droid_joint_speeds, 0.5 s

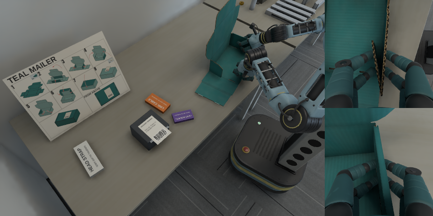R joints -4 25 -46 110 -29 -67 155, 433 -133 790, 72 -13 -69, -13 -99 5, 3, tips 18 -9 127, 19 10 128, -19 12 129, -19 -7 126. L joints -4 34 -36 119 36 -71 46, 335 76 795, 14 -42 -90, -99 -8 -12, 16, tips 19 16 131, 19 -15 131, -19 -13 130, -19 15 130. Torso joints 746. Base. Camera 221 946 1619, 33 -48 -81, -83 -56 -1

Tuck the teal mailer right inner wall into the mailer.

[0.00, 0.00, 0.00, 0.00, 0.00, 0.00, 0.00, 1.00, 0.000, 0.000, 0.000, 0.000, 0.000, 0.000, 0.000, 0.000, 0.000, 0.000, 0.000, 0.000, 0.03, 0.08, 0.10, 0.01, 0.15, -0.02, -0.06, 0.82, 0.000, 0.006, -0.001, 0.000, -0.006, 0.000, 0.000, 0.002, -0.002, 0.000, 0.005, 0.000, 0.000, 0.000, 0.000, 0.000]
